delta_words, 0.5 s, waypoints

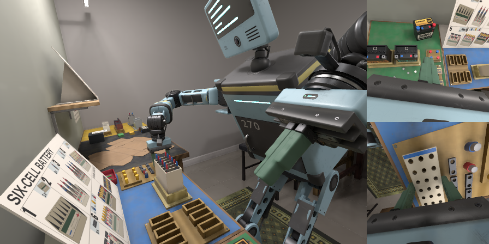R -146 377 813, 0 100 0, -90 0 -43, 60. L 97 124 208, -70 70 -15, -21 0 98, 0. Base. Camera 408, -2 22 98, 100 10 0

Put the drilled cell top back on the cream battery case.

R right 3 up 90 near 10 tipaway 0 close 10 L right 0 open 1 B500500500
